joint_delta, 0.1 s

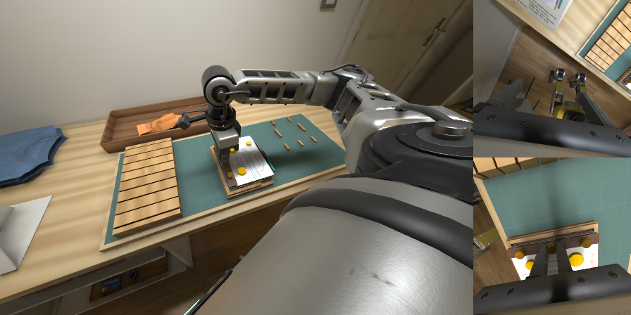R joints 71 61 -72 124 -96 96 -9, 358 -231 80, 0 0 -100, 94 -34 0, 17. L joints 157 56 -115 111 135 -108 54, 298 248 364, 0 0 -100, 0 -100 0, 110. Torso joints 351. Base. Head -41 48. Camera 99 -52 423, 51 -45 -74, -66 -75 0

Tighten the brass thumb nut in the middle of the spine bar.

R495496504499496502786483 L499501499502499501500500 T501 B500500500
